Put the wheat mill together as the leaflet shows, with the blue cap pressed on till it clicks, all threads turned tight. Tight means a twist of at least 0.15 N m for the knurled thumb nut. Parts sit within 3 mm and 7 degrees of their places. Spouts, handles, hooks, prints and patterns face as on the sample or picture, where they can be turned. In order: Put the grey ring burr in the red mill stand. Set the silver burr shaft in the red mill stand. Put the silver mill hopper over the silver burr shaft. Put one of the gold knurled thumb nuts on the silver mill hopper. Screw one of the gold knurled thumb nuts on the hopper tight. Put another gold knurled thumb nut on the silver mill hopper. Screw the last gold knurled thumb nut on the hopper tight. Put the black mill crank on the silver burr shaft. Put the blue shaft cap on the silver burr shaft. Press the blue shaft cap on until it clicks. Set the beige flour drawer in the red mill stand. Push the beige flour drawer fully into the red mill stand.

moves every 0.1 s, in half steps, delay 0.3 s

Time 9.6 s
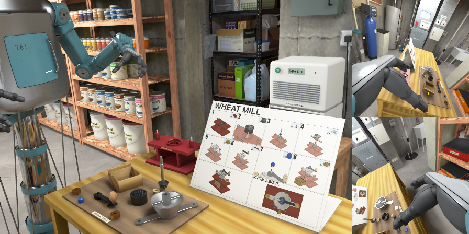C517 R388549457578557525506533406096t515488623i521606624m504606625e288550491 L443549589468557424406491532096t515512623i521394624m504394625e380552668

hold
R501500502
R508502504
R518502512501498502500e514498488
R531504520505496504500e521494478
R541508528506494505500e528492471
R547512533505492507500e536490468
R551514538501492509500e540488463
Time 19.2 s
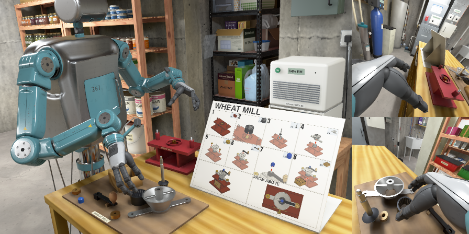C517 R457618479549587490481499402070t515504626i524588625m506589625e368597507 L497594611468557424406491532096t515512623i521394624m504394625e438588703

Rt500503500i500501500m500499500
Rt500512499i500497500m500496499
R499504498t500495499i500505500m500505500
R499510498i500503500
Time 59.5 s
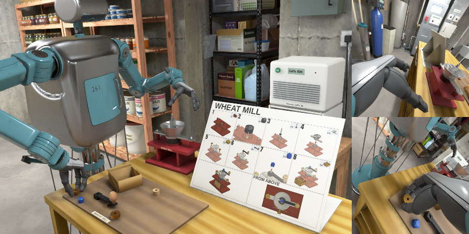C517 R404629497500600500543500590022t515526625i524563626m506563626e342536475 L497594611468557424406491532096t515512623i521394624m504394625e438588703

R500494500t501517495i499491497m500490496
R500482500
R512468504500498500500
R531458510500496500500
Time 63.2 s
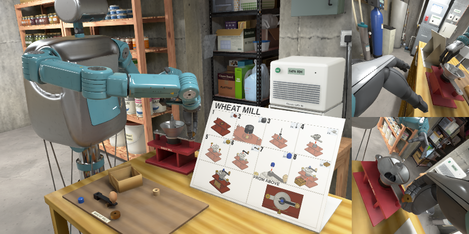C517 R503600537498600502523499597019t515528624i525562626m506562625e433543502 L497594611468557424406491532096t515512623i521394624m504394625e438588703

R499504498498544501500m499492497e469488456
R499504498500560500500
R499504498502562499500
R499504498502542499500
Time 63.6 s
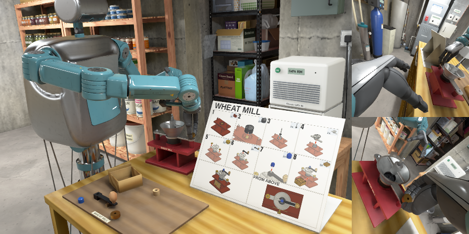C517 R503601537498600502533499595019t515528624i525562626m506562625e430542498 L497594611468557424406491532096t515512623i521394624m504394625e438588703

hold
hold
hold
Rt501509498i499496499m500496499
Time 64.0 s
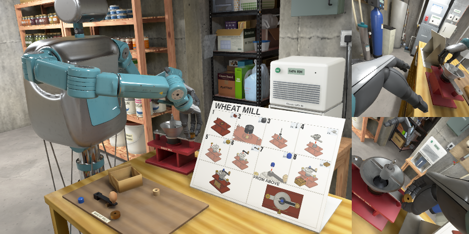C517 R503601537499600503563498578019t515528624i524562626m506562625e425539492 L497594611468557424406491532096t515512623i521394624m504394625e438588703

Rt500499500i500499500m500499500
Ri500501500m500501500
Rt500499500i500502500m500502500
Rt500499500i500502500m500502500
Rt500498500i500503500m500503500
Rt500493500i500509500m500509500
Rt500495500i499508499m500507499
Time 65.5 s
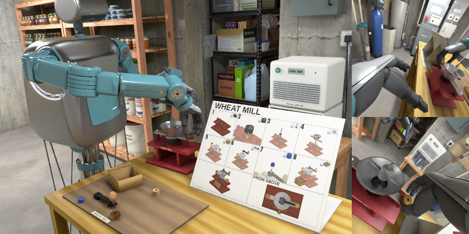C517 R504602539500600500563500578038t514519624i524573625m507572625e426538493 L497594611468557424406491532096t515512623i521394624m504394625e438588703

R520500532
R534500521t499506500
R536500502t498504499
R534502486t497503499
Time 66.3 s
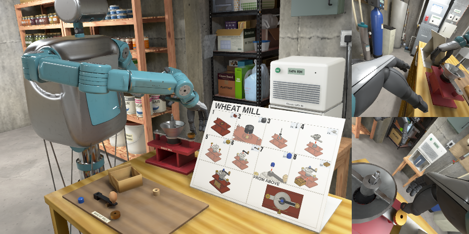C517 R512602544500600500563500578031t516527623i524573625m507572625e432539501 L497594611468557424406491532096t515512623i521394624m504394625e438588703

R468502481t500493501
R464500498t502494501
R466500514t504496501e482484478
R473500528t505499500
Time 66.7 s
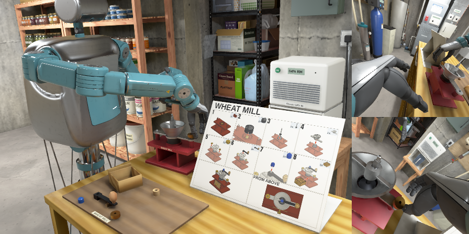C517 R508602538501600500563500578035t511522624i524573625m507572625e429540496 L497594611468557424406491532096t515512623i521394624m504394625e438588703

R488500535t505502500
R505498535t503504500
R520500530t502505500
R531500520t500505499
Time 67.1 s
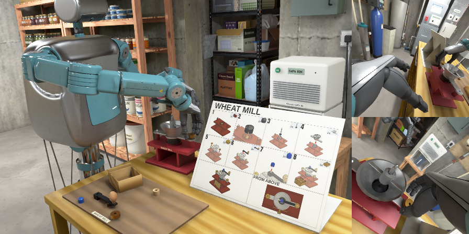C517 R503602542501600500563500578041t515516625i524573625m507572625e426537494 L497594611468557424406491532096t515512623i521394624m504394625e438588703

R535500505t498505499
R534500486
R525502473t496501500
R513504462
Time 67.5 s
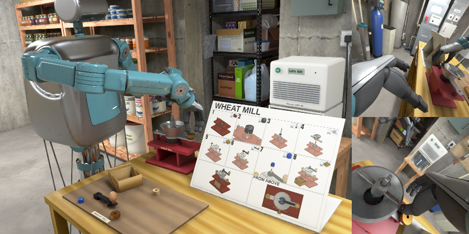C517 R508602547500600500563500578035t519522624i524573625m507572625e431538499 L497594611468557424406491532096t515512623i521394624m504394625e438588703

R494504460t496496500
R478502464t498494501
R466502479t500493501e474488467
R461502496t502493501
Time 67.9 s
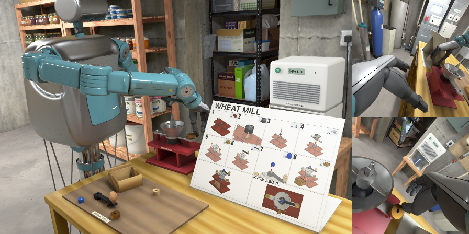C517 R512602541501600500563500578030t514527623i524573625m507572625e431540500 L497594611468557424406491532096t515512623i521394624m504394625e438588703

R464500515t504495501
R473500528
R489500534t504502500
R505500535t503504500
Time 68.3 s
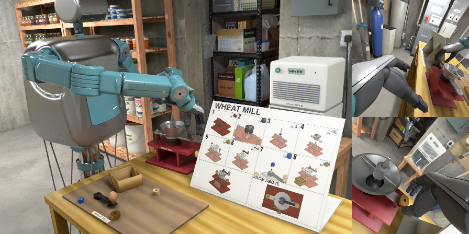C517 R505602539501600500563500578040t512517625i524573625m507572625e427538494 L497594611468557424406491532096t515512623i521394624m504394625e438588703

R519500531t502506499
R530500518t500506499
R536502502t499505499
R535500488t497504500
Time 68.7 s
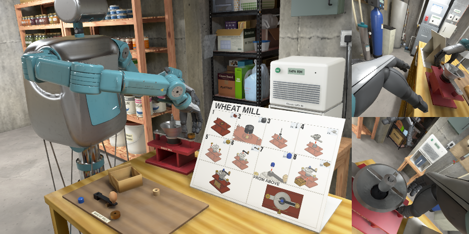C517 R505602546500600500563500578040t518518625i524573625m507572625e429537496 L497594611468557424406491532096t515512623i521394624m504394625e438588703

R525502473
R513502462t496499500
R494504460t497496500
R479504466t498493501e482494474
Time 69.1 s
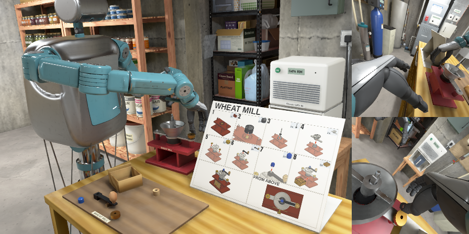C517 R511602545500600500563500578031t517526624i524573625m507572625e432540501 L497594611468557424406491532096t515512623i521394624m504394625e438588703

R466502479t500492501
R461500496
R462502502t504496501
R473500497
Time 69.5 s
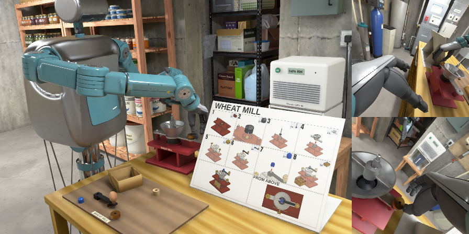C517 R509602538501600500563500578035t511523624i524573625m507572625e429539497 L497594611468557424406491532096t515512623i521394624m504394625e438588703

R487500492t504501500
R495500493t501502500
Rt500502500
Rt499502500
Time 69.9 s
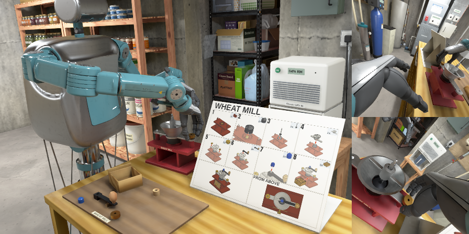C517 R503602537501600500563500578039t515519625i524573625m507572625e425538492 L497594611468557424406491532096t515512623i521394624m504394625e438588703

hold
R501500502t500501500
R506498505
R509496513499500503500
R501498523
R493498532
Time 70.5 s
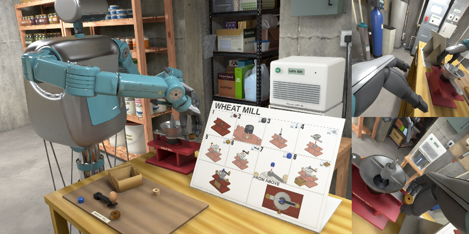C517 R503602537500600500563500578036t515521625i524573625m507572625e425538492 L497594611468557424406491532096t515512623i521394624m504394625e438588703

R499500537
R512500535t500505499
R525500526t499506499
R534500513t498506499
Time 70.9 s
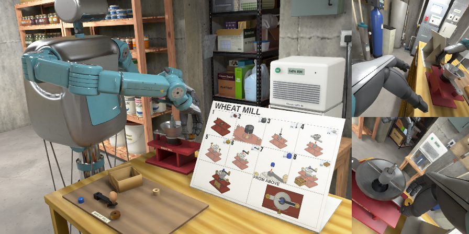C517 R503602542499600500563501578040t515517625i524573625m507572625e427538494 L497594611468557424406491532096t515512623i521394624m504394625e438588703

R535500498
R532502483t496502499
R520502469t497499500e506504508
R507502464t497497500e498500497
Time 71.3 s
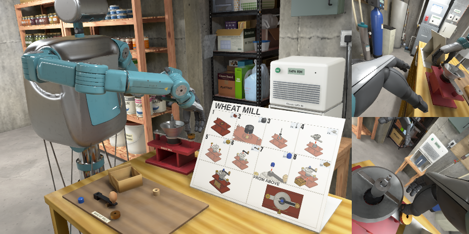C517 R508602547499600500563501578034t517524624i524573625m507572625e432539500 L497594611468557424406491532096t515512623i521394624m504394625e438588703

R489500464t498495501
R475502471t499494501
R466502487t501494501
R465500502t503495501
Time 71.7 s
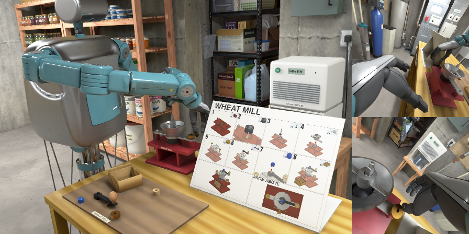C517 R512602541499600500563501578031t513526623i524573625m507572625e431540500 L497594611468557424406491532096t515512623i521394624m504394625e438588703

R469500519t504497501
R477500530t505500500
R493500536t504503500
R509500535t503505500
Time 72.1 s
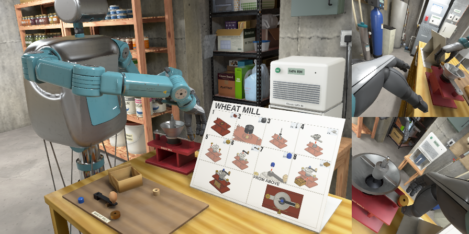C517 R505602538499600500563501578039t512518625i524573625m507572625e427538494 L497594611468557424406491532096t515512623i521394624m504394625e438588703

R524500527
R531500517t500506499
R534500501t498505499e521504527
R533500484e516504523
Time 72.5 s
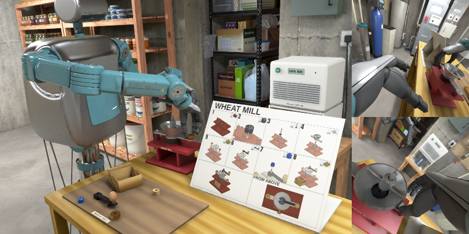C517 R504602545499600500563501578040t517518625i524573625m507572625e429538497 L497594611468557424406491532096t515512623i521394624m504394625e438588703

R524502469t495501500
R511502463t495498500
R505502465t496496500
R501502470t497494501
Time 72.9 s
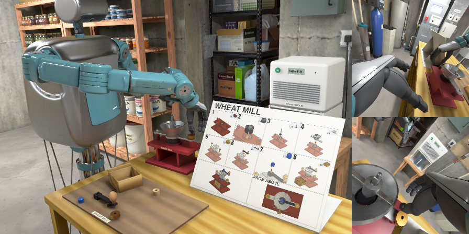C517 R511602545499600500563501578032t518525624i524573625m507572625e433539502 L497594611468557424406491532096t515512623i521394624m504394625e438588703

R487500475t499495501
R468500478t501498501
R456500489
R455498502500496500500t502500500
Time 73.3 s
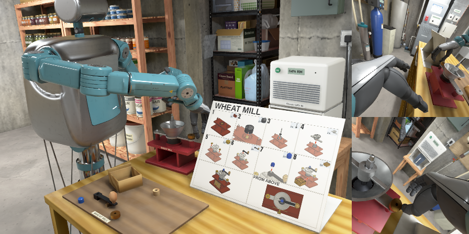C517 R512602538499600500563501578035t513522624i524573625m507572625e431540500 L497594611468557424406491532096t515512623i521394624m504394625e438588703

R472498505500470500500
R489500502500440500500e522518528
R498502501501424502500e544520557
R499500503501428502500
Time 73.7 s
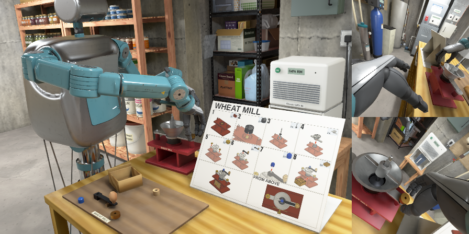C517 R504602537500600499560501580036t515521625i524573625m507572625e426540494 L497594611468557424406491532096t515512623i521394624m504394625e438588703

R499498503500454500500
R498498501500480500500
R499500498
hold
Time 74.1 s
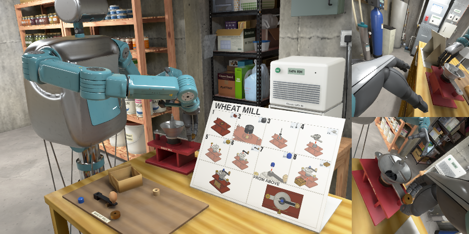C517 R503602537499600500516500599036t515521625i524573625m507572625e434543505 L497594611468557424406491532096t515512623i521394624m504394625e438588703

hold
Rt500506500i500496500m500495500
hold
Rt500505500i500496500m500494500
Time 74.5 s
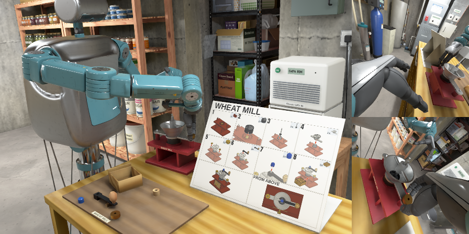C517 R503602537499600500512500599036t515521625i524573625m507572625e435543506 L497594611468557424406491532096t515512623i521394624m504394625e438588703

Rt500500499i500496500m500494500
Rt500499500i500496501m500494500
Ri500496500m500497500
Ri500495500m500500499
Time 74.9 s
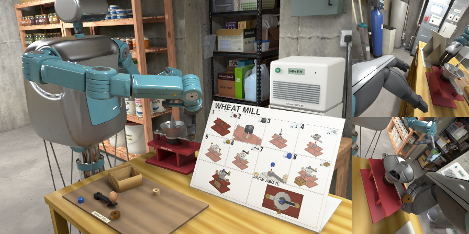C517 R503602537499600500512500599026t515526625i524568625m507565626e435543506 L497594611468557424406491532096t515512623i521394624m504394625e438588703

Ri500494500
Ri500495500
Rt500507499i499498499m500496499
Rt501514497i499495498m499493498
Rt501519495i498492497m499491497
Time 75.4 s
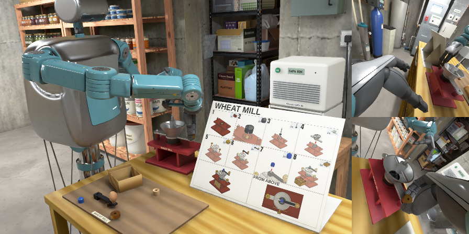C517 R503602537499600500512500599024t515524625i524562626m507565625e435543506 L497594611468557424406491532096t515512623i521394624m504394625e438588703

R502500499500522500500t502520494i498490496m499490496
R502500499500562500500
R503500498499588498500t502521493i498489496m500488495e445472424
R503500498499596498500t502524492i498488496m500487495
R505500497500588500500t503526491i498487496m499485494e471430464
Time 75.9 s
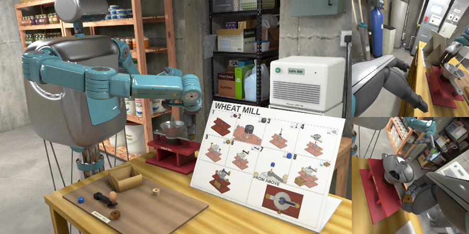C517 R503602537499600499522501597020t515528624i523561625m506563625e431543500 L497594611468557424406491532096t515512623i521394624m504394625e438588703

R503500498502574499500t503527490i498486495
R502498496502552499500t503528490m499485494
R502498496502526499500
hold
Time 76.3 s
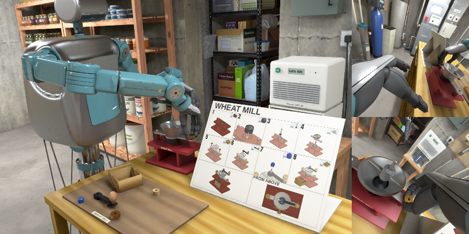C517 R503602537499600499576502566019t515528624i524560625m506563625e425531492 L497594611468557424406491532096t515512623i521394624m504394625e438588703

hold
R502500496500524500500
R501500494500548500500e502470506
R499500496498558501500e501494502
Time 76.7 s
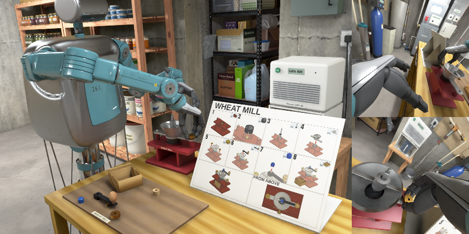C517 R503602537499600500585501552019t514528624i524560625m507563625e425528492 L497594611468557424406491532096t515512623i521394624m504394625e438588703

R501500494498558501500i497488496m499483493
R503500493500552500500
R501500494499532498500t507527490m498482492
hold
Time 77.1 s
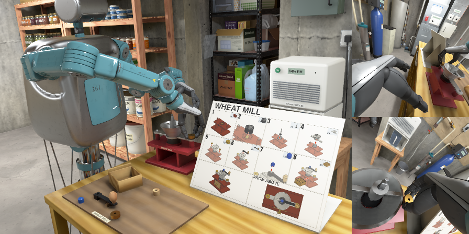C517 R503602538499600500597501524018t512529624i524560625m507564626e425525493 L497594611468557424406491532096t515512623i521394624m504394625e438588703

R500500493t509528490
hold
Rt508525491i498489496m499485493
Rt504512497i499495498m500493497
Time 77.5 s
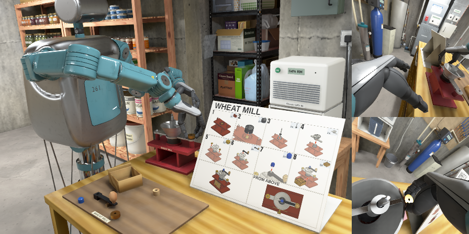C517 R503602537500600501600500506018t511528624i524560625m506564626e426526493 L497594611468557424406491532096t515512623i521394624m504394625e438588703

Rt499500500i499500500m501500500
Rt500499500i499501500m501501500
Rt500498500i500501500m500502500
Rt500498500i500501500m499502500
Rt500497500i500503500m499504500
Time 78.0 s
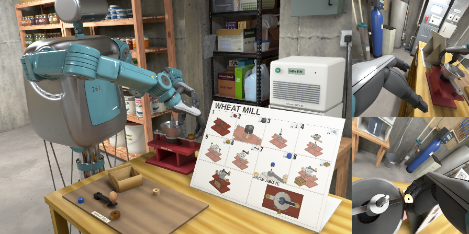C517 R503602537500600500600500506022t511526624i524562626m507565626e426526493 L497594611468557424406491532096t515512623i521394624m504394625e438588703

Rt502494500i500510500m500507500
Rt503496500i499511499
Ri499506499m501503499
Ri500501500
